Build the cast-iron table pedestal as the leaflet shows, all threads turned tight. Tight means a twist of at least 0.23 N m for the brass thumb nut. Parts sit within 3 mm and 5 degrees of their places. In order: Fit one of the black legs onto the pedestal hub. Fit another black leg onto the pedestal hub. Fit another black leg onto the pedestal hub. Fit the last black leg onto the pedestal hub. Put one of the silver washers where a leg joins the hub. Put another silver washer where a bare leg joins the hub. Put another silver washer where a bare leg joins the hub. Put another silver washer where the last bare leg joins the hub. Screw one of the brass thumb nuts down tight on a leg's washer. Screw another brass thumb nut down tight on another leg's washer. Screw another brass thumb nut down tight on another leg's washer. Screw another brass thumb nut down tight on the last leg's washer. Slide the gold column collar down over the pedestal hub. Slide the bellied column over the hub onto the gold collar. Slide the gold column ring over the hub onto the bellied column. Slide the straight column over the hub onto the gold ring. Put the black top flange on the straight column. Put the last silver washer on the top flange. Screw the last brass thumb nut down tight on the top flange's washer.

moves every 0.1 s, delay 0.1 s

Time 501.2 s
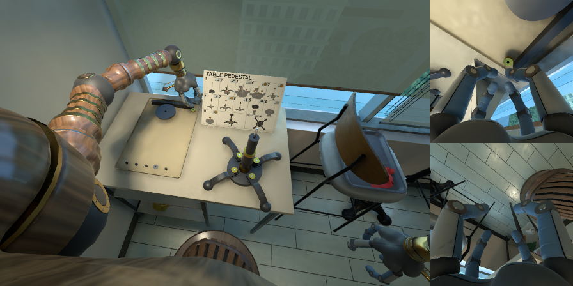C557 R637691259500600500405500531080t500450679i550500679m500550679r450500679e654572168 L467687447526596490411528535030t500525679i524500679m500475679r476500679e404596363

L500509500t500495500i495500500m500505500r505500500
L499511499t500495500i495500500m500505500r506500500
L499511499t500495500i495500500m500505500r506500500
L499511499t500495500i495500500m500505500r506500500
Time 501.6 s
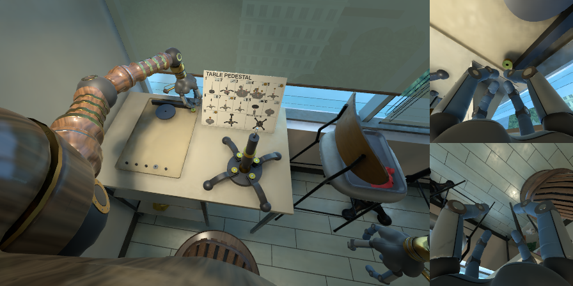C557 R637691259500600500405500531080t500450679i550500679m500550679r450500679e654572168 L467691447526596490411528535020t500520679i520500679m500480679r480500679e405597363

L499510499501499501500t500495500i495500500m500505500r506500500
L499510499t500495500i494500500m500506500r506500500
L499511498t500495500i494500500m500506500r507500500
L499511499t500494499i494500499m500506499r507500499
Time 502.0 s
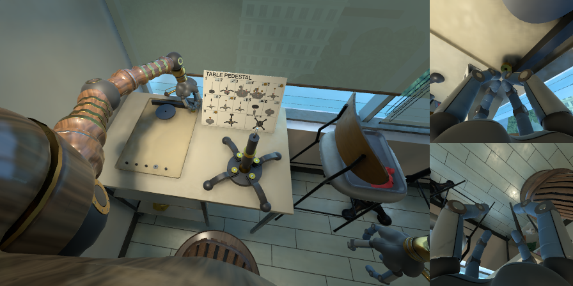C557 R637691259500600500405500531080t500450679i550500679m500550679r450500679e654572168 L467696447525596490410527534008t500513679i514500680m500486679r487500680e407600362

L499510499t500494499i493500499m500507499r507500498
L495506495t500496499i497500499m500504499r505500498e499501499
L492504490t500495497i491500495m500510495r511501494e490500496
L489504486i492501495m500509495r510501495
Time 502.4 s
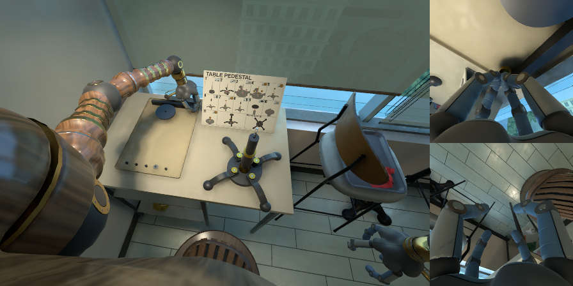C557 R637692259500600500405500531080t500450679i550500679m500550679r450500679e654572168 L466700446525596491410527535002t500509679i512499681m500487681r489499681e407602362

L487503484t500497498i492501496
L485503484t500494498i489501495m500511494r513501494
L485503484t500494497i488501494m500512493r514501493
L485503483t500493496i487501493m500514492r515501492
